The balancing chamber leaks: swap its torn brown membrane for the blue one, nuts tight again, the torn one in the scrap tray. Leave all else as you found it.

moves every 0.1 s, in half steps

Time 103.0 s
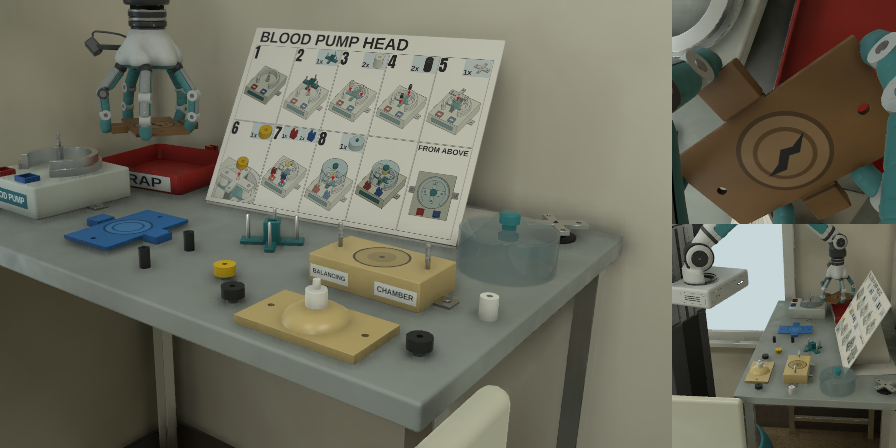C517 R426554563500600499592501539114t500426647i581473647m536549647r465549647l420473647e406433479

R501506575503508499500
R503512569503508499500
R503524562m497487499r502487499
R503536554502502501500
R503540535
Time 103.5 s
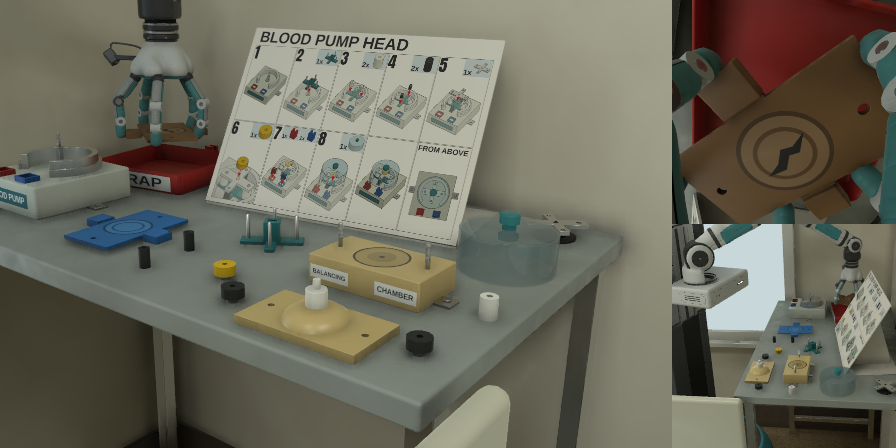C517 R427561581499600500594501534114t500426647i581473647m536549647r464549647l420473647e407450491

R502536518
R501520503
R499504497501502498500
R499496497
hold
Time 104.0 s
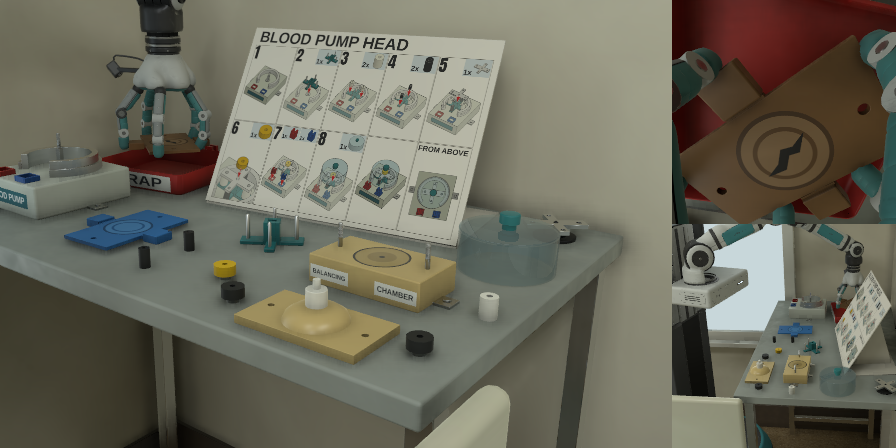C517 R427566582500600500594500533114t500426647i581473647m536549647r464549647l420473647e407455494

R501500498500498500500
R503514499500492500500
R502530501503486499500
R500542500
R499544497500496500500i482504504m498487499
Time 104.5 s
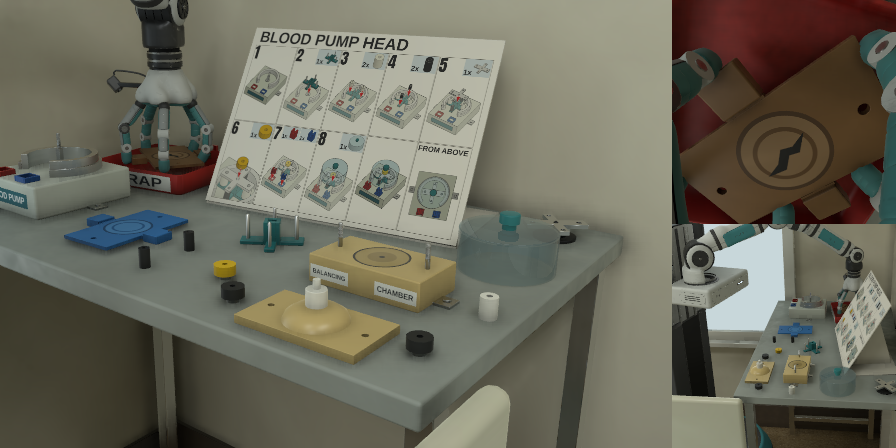C517 R427572583500600501592500540114t500426647i581473647m536549647r464549647l420473647e408459495

R499536497
R499524497t500509500i486503503m498491499r502491499l514503503
R499510497t500503500i495501501m499497500r500497500l505501501
Rt500500501i500501500m500501500r500501500l499500500
Rt500500501i501500500r499501500
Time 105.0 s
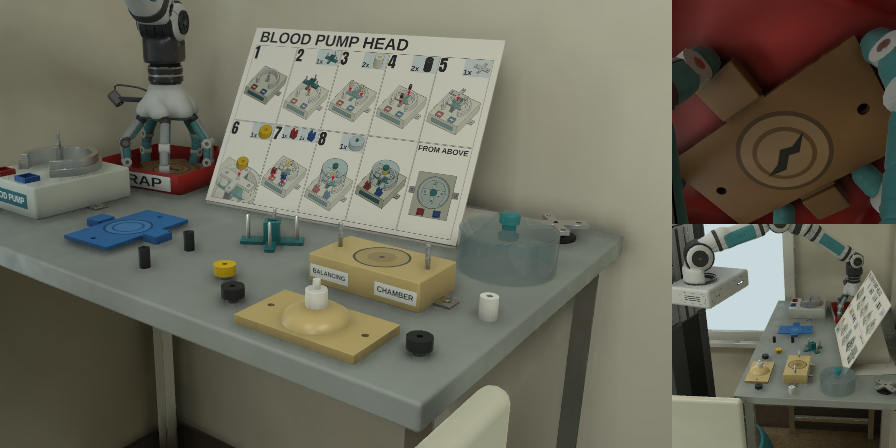C517 R427578583500600500591500540116t500424647i582473647m536550647r464550647l418472647e408463497

Rt500500501m501501500
Rt500499500i501500501r499501500l500500501
Ri501500501m502501500r499501500l499500501
Rr499501500
Ri499500500
R501498496i498501500r499501500l502500500
Rm502504500r497504500l502501500
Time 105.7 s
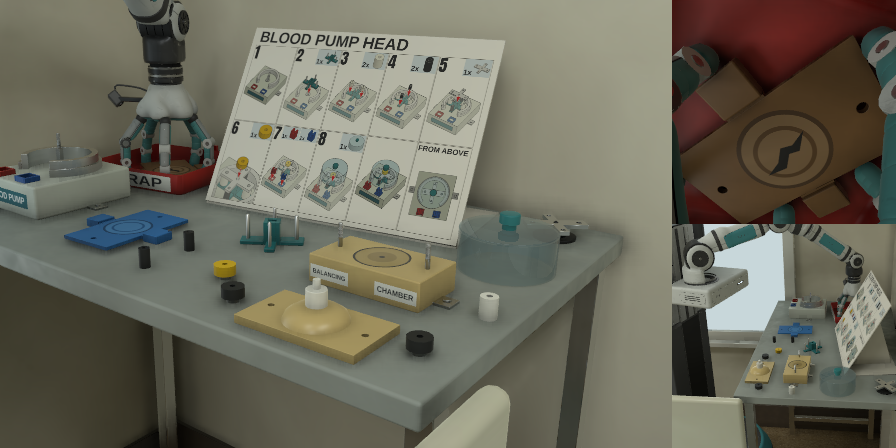C517 R427578583500600500591500540120t500423647i582473647m538551647r463551647l418472648e408463497

R501496496m503504500l502501499
Rr497503500
Ri499500500
Ri498500500
R499486497
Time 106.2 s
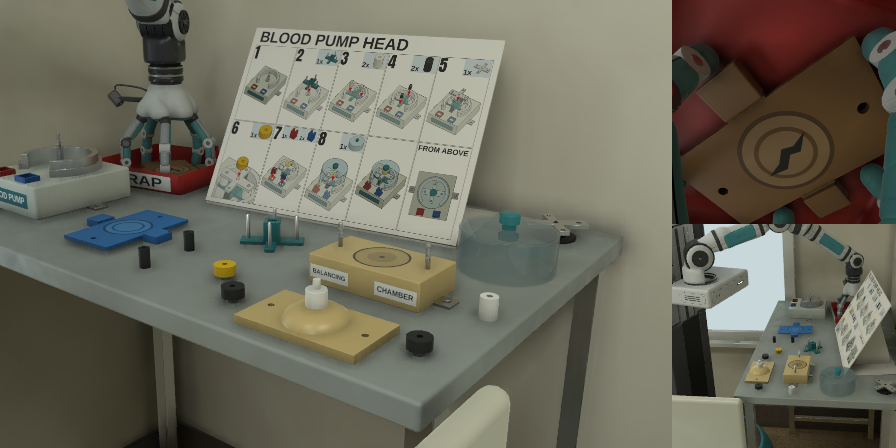C517 R428578582500600500591500540126t500423647i582473647m540555647r460555647l418473646e408462497

R499466497
R499448497t500496499i504499499m504506500r496506500l496499500
R499440497t500492499i508497497m508512500r492512500l492497498
R501438496t500490500i511496495m510515500r489515500l489497496
R499436494500504500500t500489499i511497494m510513499r490514499l489497494
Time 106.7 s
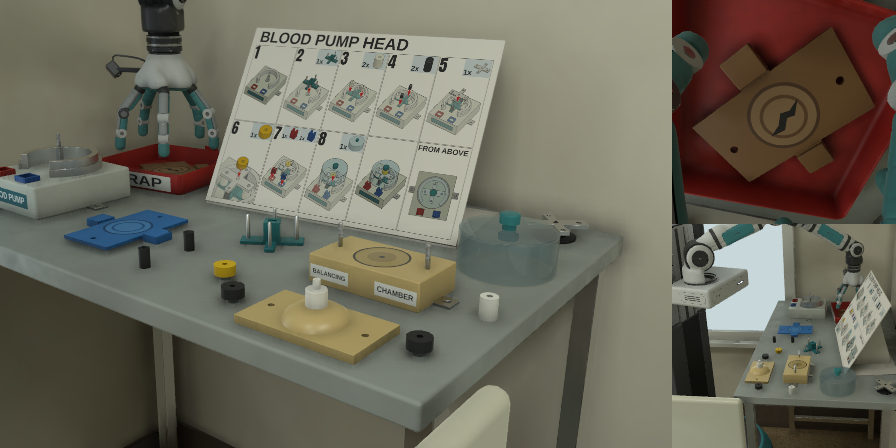C517 R428564582500600501592500540154t500414647i590470643m550569647r450568647l409470644e408455494

R498436492504508501500t500491497i510497493m507510497r493510497l491497493
R499436487508510498500t500494498i506498496l495498496
R498438482511514498500i502499498l498499498
R496440476514516497500i499500501l500500501
R496444469516516498500i498501502l502501502
